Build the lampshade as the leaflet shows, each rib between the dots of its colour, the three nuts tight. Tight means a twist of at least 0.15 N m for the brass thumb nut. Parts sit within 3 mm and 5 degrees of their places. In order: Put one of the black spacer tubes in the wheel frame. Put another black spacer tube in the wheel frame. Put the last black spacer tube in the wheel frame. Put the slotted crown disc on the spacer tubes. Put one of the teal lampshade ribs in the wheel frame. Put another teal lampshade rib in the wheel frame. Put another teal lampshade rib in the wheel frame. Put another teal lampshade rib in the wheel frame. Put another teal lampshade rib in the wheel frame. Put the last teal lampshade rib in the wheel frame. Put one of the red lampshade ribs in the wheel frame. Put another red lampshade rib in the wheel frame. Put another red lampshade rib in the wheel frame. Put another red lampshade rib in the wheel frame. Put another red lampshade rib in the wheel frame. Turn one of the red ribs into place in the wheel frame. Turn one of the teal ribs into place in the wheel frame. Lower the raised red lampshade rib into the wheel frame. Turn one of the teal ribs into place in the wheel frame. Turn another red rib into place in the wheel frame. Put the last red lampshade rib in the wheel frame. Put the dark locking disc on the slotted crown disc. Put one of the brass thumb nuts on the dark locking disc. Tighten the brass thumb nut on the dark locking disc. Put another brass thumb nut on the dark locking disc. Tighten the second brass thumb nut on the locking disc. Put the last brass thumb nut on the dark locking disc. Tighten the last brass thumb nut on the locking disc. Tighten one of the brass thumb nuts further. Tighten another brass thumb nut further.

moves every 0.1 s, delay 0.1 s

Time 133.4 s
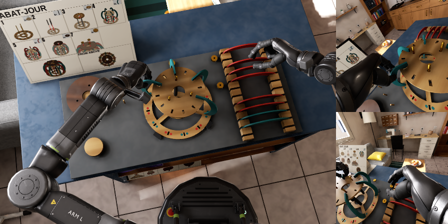C575 R570731354431571491477490597016t515531625i524562625m507562625r490540566l479539559e661705276 L482750344524597503470511405000t515461624i523446625m507446625r490457556l478458551e420697254

R501499499
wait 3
L501500499t501485494i499507497
L501502499
L500503499
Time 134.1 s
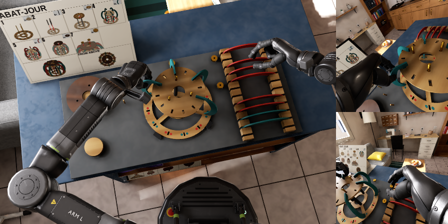C575 R570731354431571491477490597016t515531625i524562625m507562625r490540566l479539559e661705276 L482751344524597503470511405000t515461624i524447625m507446625r490457556l478458551e421697254

L500503499t501489496i499505498m499506497
Lt500496499i499502500m499502499
Lt500501500i500499500m500499500
Lt500501500i500499500m500499500
